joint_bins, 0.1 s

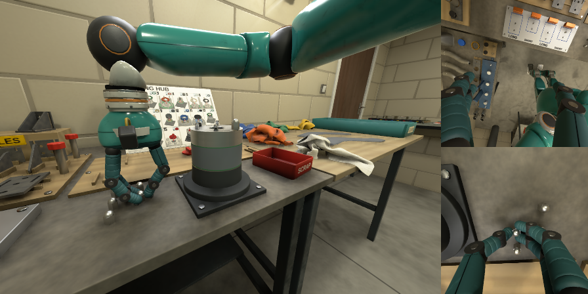R joints 95 53 -73 108 86 -86 -4, 456 -104 867, 0 0 -100, 18 98 0, 2, tips 0 -11 145, 12 8 147, -12 8 147. L joints 27 135 19 85 -44 113 -72, 339 403 1263, 0 0 -100, 0 -100 0, 126, tips 0 75 145, 12 -74 147, -12 -74 147. Torso joints 434. Base. Head -40 15. Camera 175 -60 1019, 74 -62 -26, -64 -77 0

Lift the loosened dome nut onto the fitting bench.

128 128 128 128 128 128 128 11 128 127 128 128 129 128 128 129 128 128 128 128 128 128 128 128 255 128 128 128 128 128 128 128 128 128 128 128 128 128 128 128
